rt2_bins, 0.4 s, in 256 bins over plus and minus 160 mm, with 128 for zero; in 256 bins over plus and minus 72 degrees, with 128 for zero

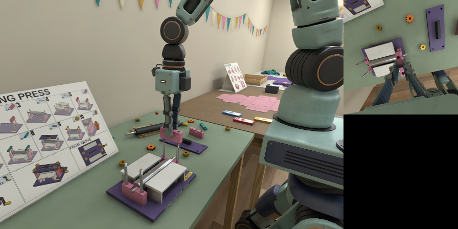R 361 164 959, 0 1 -100, 1 -100 -1, 15. Base. Camera 43 638 1203, 53 -79 -33, -83 -56 3

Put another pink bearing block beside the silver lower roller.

0 129 126 122 128 128 128 255 128 128 128
